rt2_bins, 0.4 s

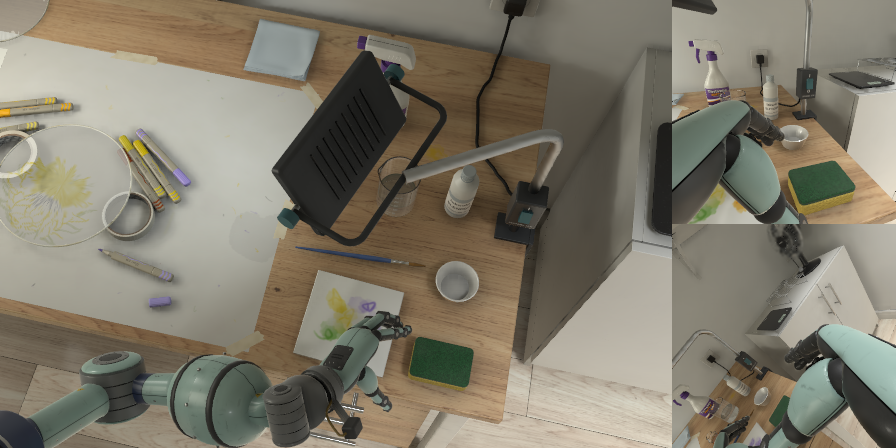R 537 -99 302, 22 91 -36, 95 -29 -15, 96, tips 15 -12 123, 21 106 124, 4 106 125, -13 107 122. L 634 123 114, 52 -31 -79, -70 -69 -19, 96, tips 15 12 123, 21 -102 125, 4 -106 125, -13 -107 122. Camera 365 -88 1320, 24 34 -91, 84 -54 2

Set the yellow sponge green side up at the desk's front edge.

1 128 128 128 128 128 128 0 128 128 128 128 128 128 128 128 128 128 128 128 128 128 128 128 128 128 0 128 128 128 128 128 128 128 128 128 128 128 128
